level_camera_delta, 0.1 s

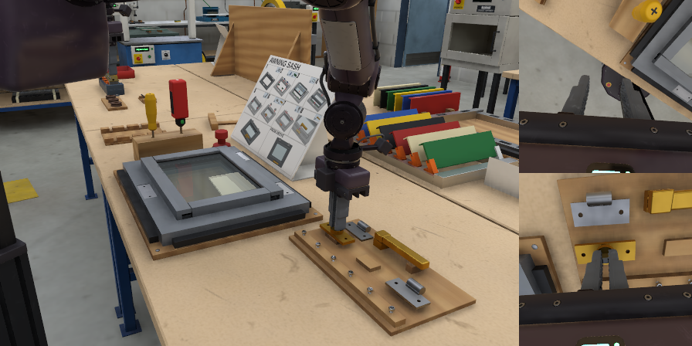R 150 409 762, 0 100 0, 43 0 -90, 7. L -402 184 1188, -1 100 0, 81 1 -58, 40. Base. Camera 452, 0 37 93, 100 0 0

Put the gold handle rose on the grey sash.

R500497500500500500493 L500500500500500500500 B500500500
